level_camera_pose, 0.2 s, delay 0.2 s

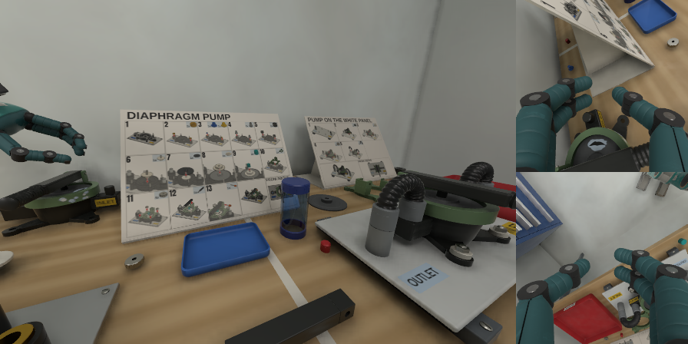R 494 -94 -37, 1 100 0, -98 1 19, 27, tips 0 -23 146, 12 22 147, -12 22 147. L -404 55 367, 76 58 28, 2 41 -91, 22, tips 0 20 145, 12 -19 147, -12 -19 146. Base. Head 30 15. Camera 228, 0 26 97, 100 0 0
R623477241501600500402501519027t500500500i500500500m500500500 L399514342576558528502541409022t500500500i500500500m500500500 B500500500 E500500

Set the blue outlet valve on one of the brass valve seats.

R623477241501600500402501519028 L400514343576558528502541409022t500499500i500501500 E499500
